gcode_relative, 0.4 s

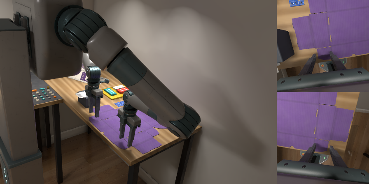R 349 -148 38, 0 7 -100, 0 -100 -7, 60. L 349 171 38, 0 -7 -100, 0 -100 7, 60. Base. Camera -283 -891 766, 62 67 -42, 76 -64 10

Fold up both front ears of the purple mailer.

T1 G91 G1 X0.2 Y0.2 Z-16.5
T2 G91 G1 X-0.2 Y-0.4 Z-16.6
